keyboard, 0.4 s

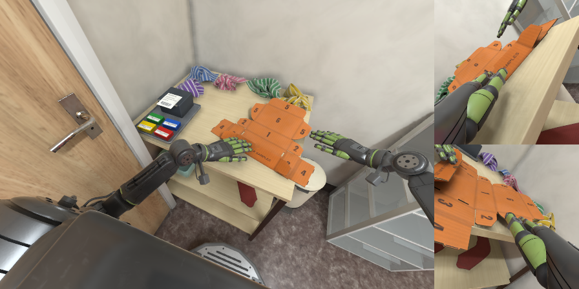R 415 530 360, -16 95 27, -48 -31 82, 29, tips 57 104 74, 27 144 97, 4 152 103, -18 144 99, -40 123 85. L 46 559 357, 28 95 16, -85 32 -41, 29, tips 56 -104 74, 27 -143 97, 5 -154 102, -18 -144 98, -40 -123 85. Base. Camera 1335, 0 78 63, 100 0 0

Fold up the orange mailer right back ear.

R> a8 f28 w3 i1 e7 middle 0 1 -1 little -1 1 -2 L> x15 middle -1 0 0 ring 0 -1 -1
